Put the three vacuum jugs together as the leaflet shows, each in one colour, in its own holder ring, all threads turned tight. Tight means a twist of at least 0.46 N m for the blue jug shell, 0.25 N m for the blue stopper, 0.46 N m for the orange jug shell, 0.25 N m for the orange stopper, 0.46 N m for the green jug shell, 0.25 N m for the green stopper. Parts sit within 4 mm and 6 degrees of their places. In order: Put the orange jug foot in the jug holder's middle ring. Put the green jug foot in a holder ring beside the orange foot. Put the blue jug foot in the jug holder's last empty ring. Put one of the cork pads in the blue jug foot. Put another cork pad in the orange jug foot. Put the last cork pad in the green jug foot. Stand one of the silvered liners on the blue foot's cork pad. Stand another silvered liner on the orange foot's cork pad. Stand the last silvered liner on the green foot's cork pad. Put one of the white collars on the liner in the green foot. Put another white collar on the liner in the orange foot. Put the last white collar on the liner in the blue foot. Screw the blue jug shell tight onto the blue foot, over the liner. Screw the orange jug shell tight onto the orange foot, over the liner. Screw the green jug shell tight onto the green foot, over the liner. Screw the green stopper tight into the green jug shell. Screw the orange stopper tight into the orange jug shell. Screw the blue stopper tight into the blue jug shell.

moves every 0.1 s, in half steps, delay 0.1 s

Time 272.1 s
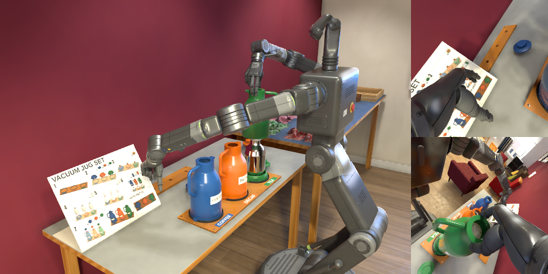C519 R560588664500600500463500407067t514510625i524593627m507592625r490543556l478541551e620561738 L446663575500600500541500409092t515506625i523399625m506400625r490459566l479461559e523585536

hold
hold
Re504484498
Re512458495
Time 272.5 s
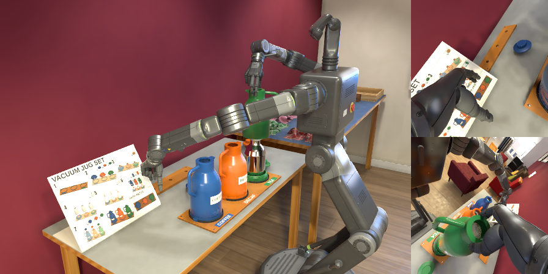C519 R560588664500600500463500407067t516510625i523593627m507592625r490543556l478541551e620561738 L446663575500600500541500409092t515506625i523399625m506400625r490459566l479461559e523585536

Re521438491
Re523432487
Re523434485
Re521436481
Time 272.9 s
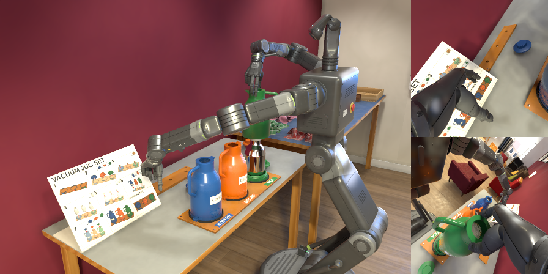C519 R560588663501600500463500407067t516510625i523593627m507592625r490543556l478541551e624551737 L446663575500600500541500409092t515506625i523399625m506400625r490459566l479461559e523585536

Re519438477
Re516440473
Re513450477
hold
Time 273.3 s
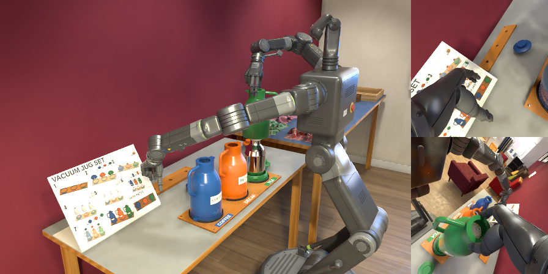C519 R560588663501600500463500407067t516510625i523593627m507592625r490543556l478541551e628538733 L446663575500600500541500409092t515506625i523399625m506400625r490459566l479461559e523585536

hold
hold
hold
hold
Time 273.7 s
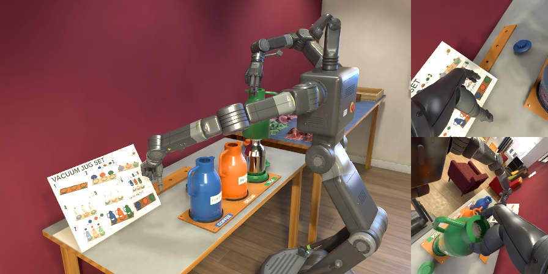C519 R560588664501600500463500407067t516510625i523593627m507592625r490543556l478541551e629535732 L446663575500600500541500409092t515506625i523399625m506400625r490459566l479461559e523585536

R504508500500496500500
R502522502500490500500
R502536504502482498500
R500542506502474498500e470528502
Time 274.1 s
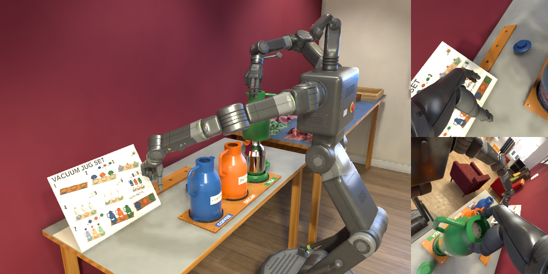C519 R560592664501600500467500406067t516510625i523593627m507592625r490543556l478541551e628537732 L446663575500600500541500409092t515506625i523399625m506400625r490459566l479461559e523585536

R502550504502466500500t502544488i500487502e464536502
R500556502502460500500e458544501
R502560500500454500500e452550497
R502560500500452500500e450552493
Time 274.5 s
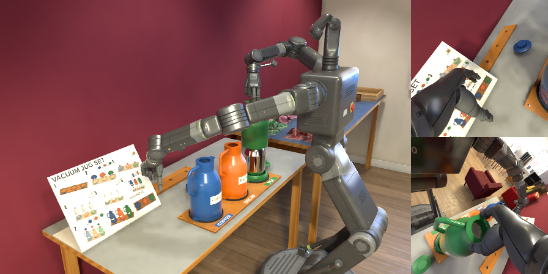C519 R559603664501600502492502400068t515510625i524594627m507592625r490543556l478541551e621545733 L446663575500600500541500409092t515506625i523399625m506400625r490459566l479461559e523585536

R502558500500450500500e451550489
R502558500500450500500e449548483
R502560500500448500500e451544479
R504564498500450500500
